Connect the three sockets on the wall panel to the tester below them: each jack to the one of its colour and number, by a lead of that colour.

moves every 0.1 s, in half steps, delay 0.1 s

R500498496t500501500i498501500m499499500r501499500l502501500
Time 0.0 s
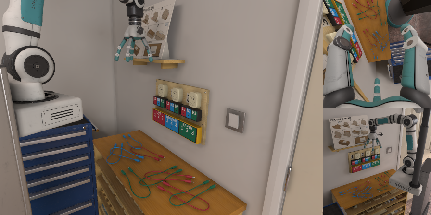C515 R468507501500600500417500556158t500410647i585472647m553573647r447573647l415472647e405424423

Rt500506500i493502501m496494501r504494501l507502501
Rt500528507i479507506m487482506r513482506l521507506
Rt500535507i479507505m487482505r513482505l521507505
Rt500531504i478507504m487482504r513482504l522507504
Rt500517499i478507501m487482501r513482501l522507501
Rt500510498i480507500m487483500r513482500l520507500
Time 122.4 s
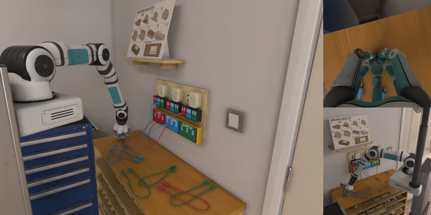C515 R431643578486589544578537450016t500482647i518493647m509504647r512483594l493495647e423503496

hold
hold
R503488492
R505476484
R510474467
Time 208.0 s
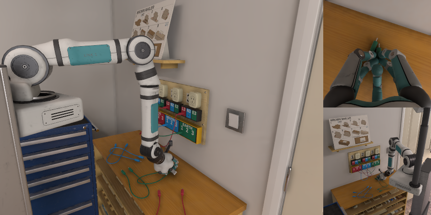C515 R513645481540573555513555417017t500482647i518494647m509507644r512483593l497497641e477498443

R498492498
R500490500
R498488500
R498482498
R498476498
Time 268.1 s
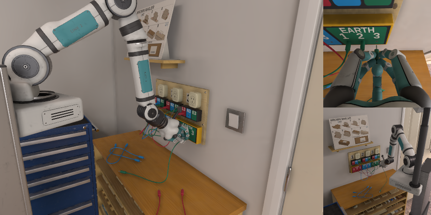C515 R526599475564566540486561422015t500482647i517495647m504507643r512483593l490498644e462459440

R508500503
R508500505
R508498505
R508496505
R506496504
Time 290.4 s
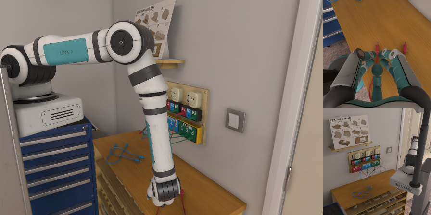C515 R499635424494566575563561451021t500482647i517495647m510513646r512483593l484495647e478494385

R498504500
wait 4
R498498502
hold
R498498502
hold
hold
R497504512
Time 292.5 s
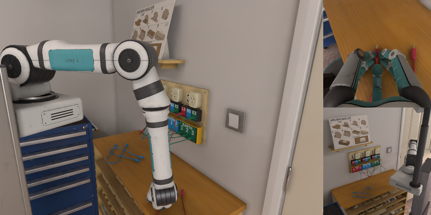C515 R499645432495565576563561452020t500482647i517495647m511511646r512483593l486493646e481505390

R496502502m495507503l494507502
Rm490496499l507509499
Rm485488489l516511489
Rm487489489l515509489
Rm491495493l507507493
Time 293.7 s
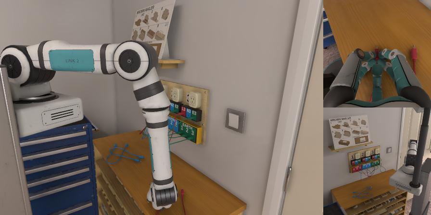C515 R499645432495565576562561452015t500482647i517495647m505507644r512483593l491497643e481505390

R498494500
R498492500
R498488500
R498480500
R498476500
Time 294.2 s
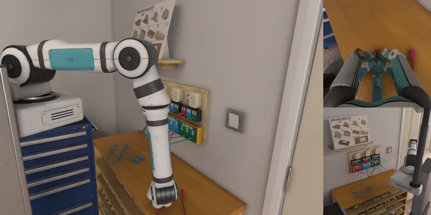C515 R499643432495565576562561452016t500482647i517495647m504508644r512483593l490498644e481504390

R498474500
R498474500
R498482500
hold
hold
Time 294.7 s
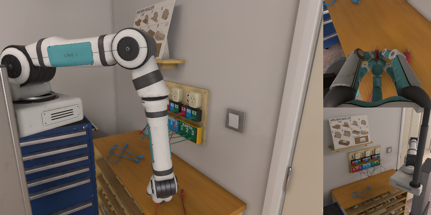C515 R499638432495565576563561452016t500482647i517495647m504508644r512483593l490498644e480498390

hold
R498492500
R496482502
R496472502500504500500
R494464506500508502500
R489460513498514502500
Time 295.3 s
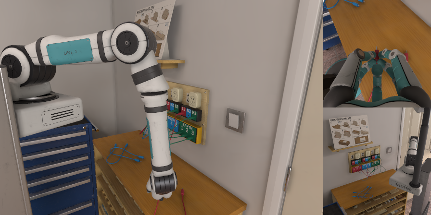C515 R499634433497565576561561450016t500482647i517495647m504508644r512483593l490498644e480494390

R481460521494522504500
R476464530490530507500
R472466538486534507500
R469468542482532507500
R465470544478530507500
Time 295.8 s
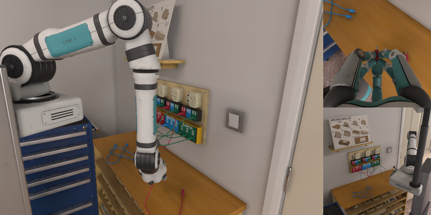C515 R494624440511572569543559431016t500482647i517495647m504508644r512483593l490498644e477479397

R465470546476526505500
R463472550476522505500
R461474553478518505500
R459474557480518503500
R456474559484518501500
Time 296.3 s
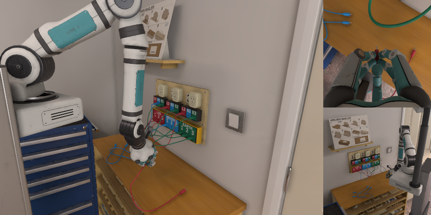C515 R484617453520585548523543413016t500482647i517495647m504508644r512483593l490498644e469463420

R454476561486516501500
R452478563488516501500
R450478565490516499500
R448480567492516497500
R448480567494516496500
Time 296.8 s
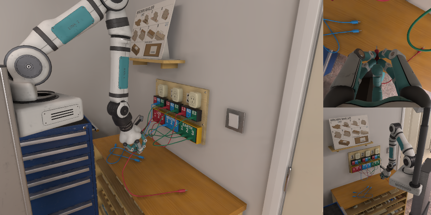C515 R471611471527590533509532406016t500482647i517495647m504508644r512483593l490498644e454453446

R448480567496516496500
R448480567500518496500
R448480565502520498500
R452478567504522498500
R456478569506524498500
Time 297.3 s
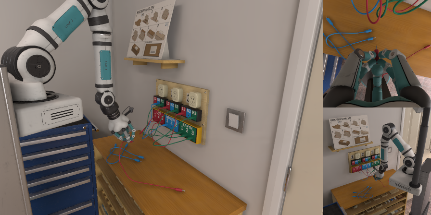C515 R456606490535590526494530405016t500482647i517495647m504508644r512483593l490499644e432449463

R460478571508524498500
R471476578512524497500
R479474583512522495500
R492472589512520493500
R504470594509516491500
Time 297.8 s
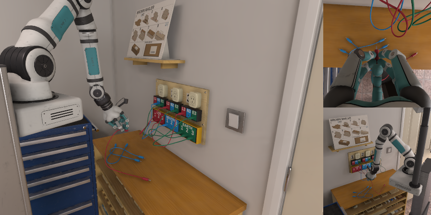C515 R447600512543586526475539411016t500482647i517495647m504508644r512483593l490499644e414447470

R516470595507514490500
R524470595507512490500
R528470590507512490500
R531468584507510488500
R534474560509502481500
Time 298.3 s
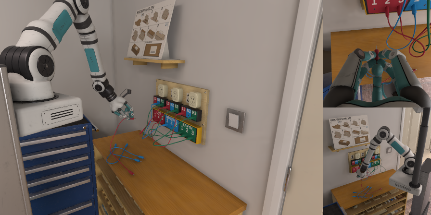C515 R454591541556579525468548418016t500482647i517495647m504508644r512483593l490499644e409452477

R534480536511496479500
R529488510509492481500
R524494495509490483500
R527502488511490487500
R535510490511488489500
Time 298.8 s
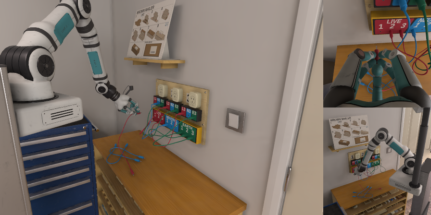C515 R461588546565567535481559421016t500482647i517495647m504508644r512483593l490499644e410455479

R538516496507492492500
R534520500506496496500
R534524506
R535526510
R537526512
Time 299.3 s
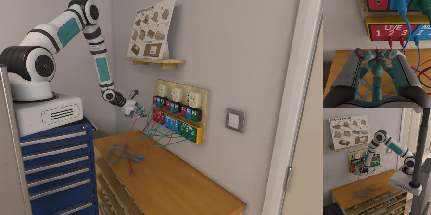C515 R472594547567562541488564424016t500482647i517495647m504508644r512483593l490499644e418462482

R533522514
R523514509
R512506503
hold
hold
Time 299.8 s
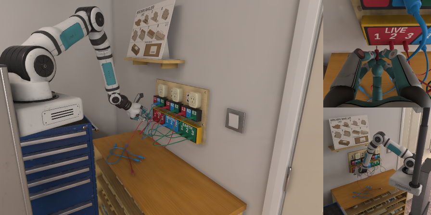C515 R477599550567562541488564424016t500482647i517495647m504508644r512483593l490499644e421467484

hold
hold
hold
R502498496
R504498494
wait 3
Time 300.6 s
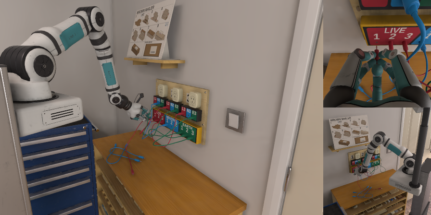C515 R478598550567562541488564424016t500482647i517495647m504508644r512483593l490499644e422467484

R504498498498500502500
R508500499498500504500
R512500501498500504500
R512500501
R510498501
R510498503
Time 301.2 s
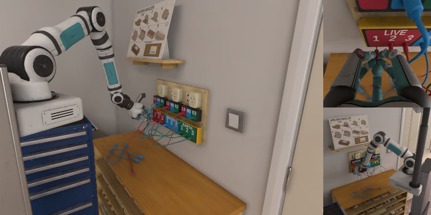C515 R480599550565564540487562423016t500482647i517495647m504508644r512483593l490499644e423467483

R510496503
R508496503
R508496501
R508494501
hold
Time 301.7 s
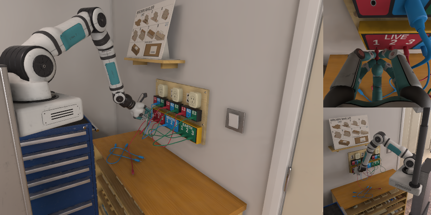C515 R482599552565564540487562423016t500482647i517495647m504509644r512483593l489499644e424467483

hold
hold
hold
R510496501
R516492505
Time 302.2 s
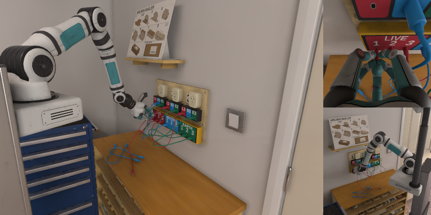C515 R482598552565564540487562423016t500482647i517495647m503509644r512483593l489500644e424467483

R519490509
R519490509
R521490511
R525490512
R527490514
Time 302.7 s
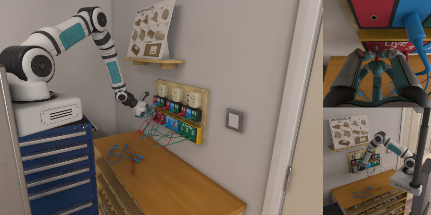C515 R485597554565565540486561422018t500482647i517495647m500513644r512483593l486504644e425467483

R527490514l512498495
R525494512502502498500l512498495
R523498511
R512502505
R504504500
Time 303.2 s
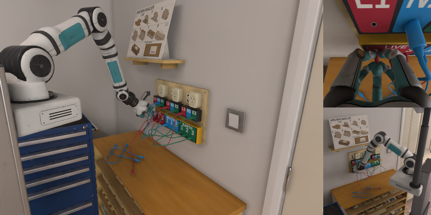C515 R486597554564566539485561422020t500482647i517495647m498515644r512483593l484506644e426468483

R498502494
R496500492
R496498494m497492495l510502495
Rm495493495
Rm492493493
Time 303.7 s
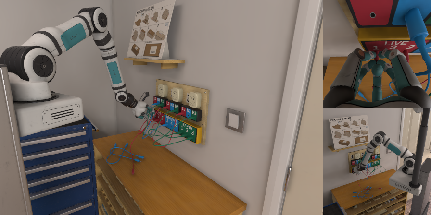C515 R484598554565565540486562423017t500482647i517495647m502510644r512483593l487501644e425467483

Rm490492492
Rm502503499l494498500
Rm506507500l491497500
Rl491497500
Rm507507502l495497501
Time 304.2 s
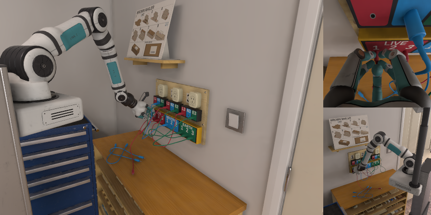C515 R484597553565565540486562423020t500482647i517495647m506515643r512483593l480499644e425467483

Rm504501503l502498502
Rm502498503l505498502
Rm500496502
hold
Rm500498500l502499500
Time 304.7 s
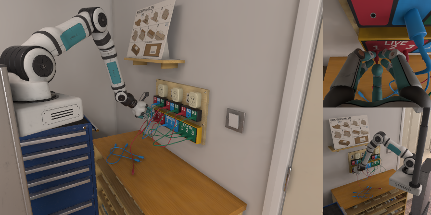C515 R484598553565565540486562423022t500482647i517495647m510515647r512483593l483496647e425467483

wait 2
R498494494
R491488491
R483480487
R477474483500500502500
R471468478496500504500
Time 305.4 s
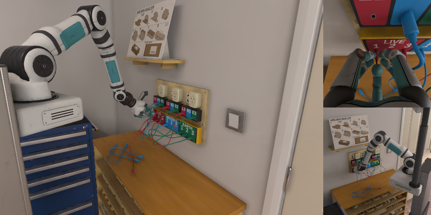C515 R481595552565565540486562423021t500482647i517495647m510513647r512483593l484495647e423463481

R466462476494500506500
R469466478494500506500
R477472479495502508500
R479478479495504510500
R478484473497512512500
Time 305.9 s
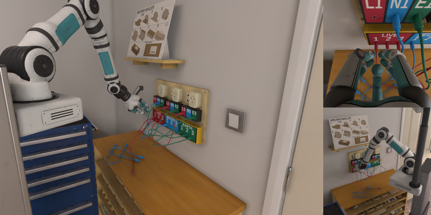C515 R474587547562570537482558420021t500482647i517495647m510513647r512483593l484495647e419455476

R477504455499530510500
R478524437501546510500
R484540433500556506500
R490548435500562500500
R492550436500564496500
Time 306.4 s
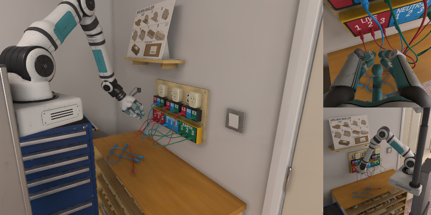C515 R468592532564575512449554433021t500482647i517495647m510513647r512483593l484495646e414456479

R490548438500562496500
R492546440498562496500
R494544442498562496500
R495544444498562496500
R495542444498562494500
